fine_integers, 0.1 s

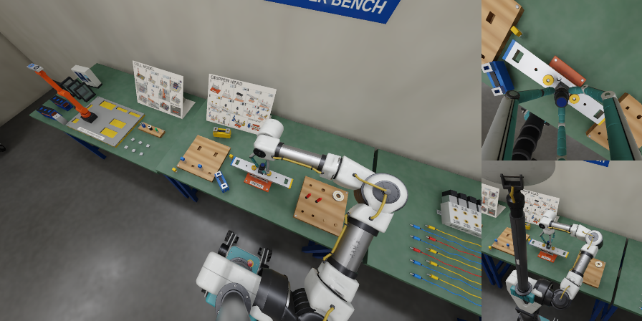R 519 88 155, 0 0 -100, 12 -99 0, 34, tips 0 -24 200, 20 12 199, -20 12 199. Base. Camera 113 23 975, 43 19 -88, 41 -91 0
51875,8763,15526,-31340,-1921,53,3421,0,-2368,19988,2040,1161,19930,-2021,1173,19935,0,0,0

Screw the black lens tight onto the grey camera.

51911,8771,15530,-31163,-3761,68,3515,0,-2439,19986,2059,1145,19924,-2016,1163,19930,4,4,0
